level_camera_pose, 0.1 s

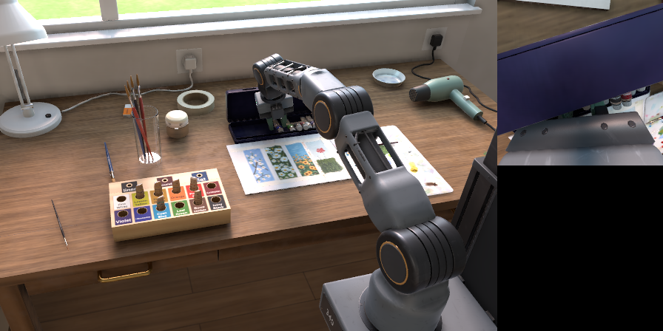R 100 770 1217, 15 96 23, 97 -19 16, 27. Base. Camera 794, 2 61 79, 100 -3 0
R525693554515596523597481516027 B500500500

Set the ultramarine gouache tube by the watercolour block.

R525693554501598521599496517027
